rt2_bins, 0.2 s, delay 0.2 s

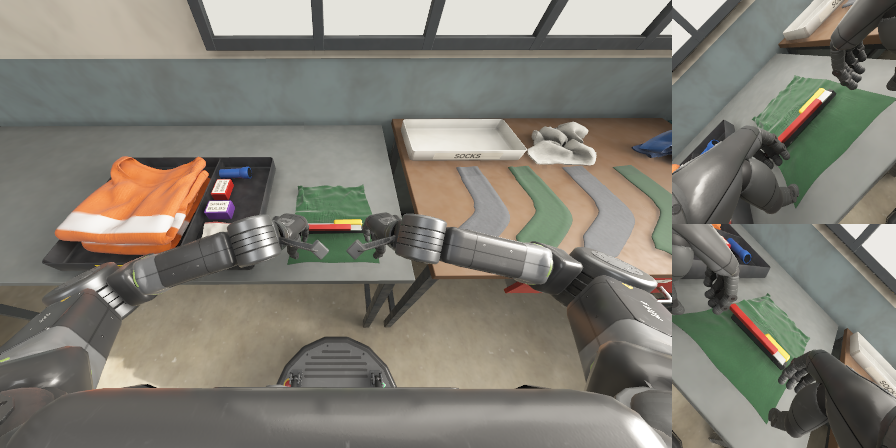R 377 -95 58, 0 0 -100, 97 24 0, 36, tips 15 21 125, 21 72 125, 4 73 125, -12 73 122, -28 75 109. L 375 95 58, 0 0 -100, -98 21 0, 35, tips 14 -22 125, 22 -72 125, 4 -72 126, -13 -73 121, -28 -75 109. Base. Head 0 52. Camera 90 0 562, 58 0 -82, 0 -100 0

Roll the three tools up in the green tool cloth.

0 127 129 123 128 128 127 161 128 128 128 128 128 128 128 128 128 128 128 128 128 128 128 127 128 124 128 128 128 161 128 128 128 128 128 128 128 128 128 128 128 128 128 128 128 128 128 128 128 128
